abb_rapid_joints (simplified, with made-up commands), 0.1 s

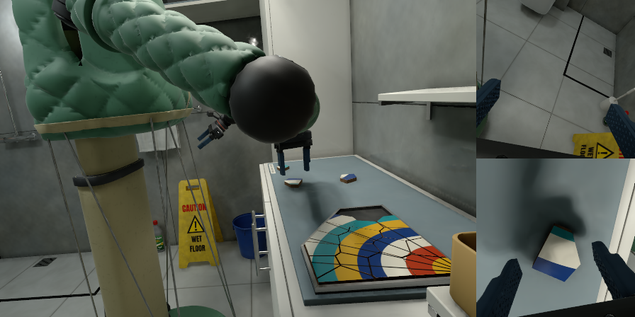R joints 58 30 -91 121 -123 90 -25, 510 20 67, 0 0 -100, -90 -44 0, 74. L joints 7 97 -72 141 91 -77 63, 65 433 122, -82 -14 -55, -29 94 20, 110. Torso joints 858. Camera 515 -877 305, -20 96 -20, 98 18 -11
T_ROB_R: MoveAbsJ [58.0,30.2,-90.8,121.0,-122.6,89.9,-25.1], v10, fine, tool0;
T_ROB_R: g_MoveTo 74.0;
T_ROB_L: MoveAbsJ [7.2,96.8,-71.7,141.3,91.0,-76.8,63.5], v10, fine, tool0;
T_ROB_L: g_MoveTo 110.0;
Set_torso [858.3];

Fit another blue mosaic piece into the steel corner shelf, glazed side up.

T_ROB_R: MoveAbsJ [57.5,27.8,-91.8,119.5,-123.5,89.2,-26.6], v300, fine, tool0;
T_ROB_L: MoveAbsJ [7.2,96.8,-71.7,141.4,90.9,-76.8,63.7], v10, fine, tool0;
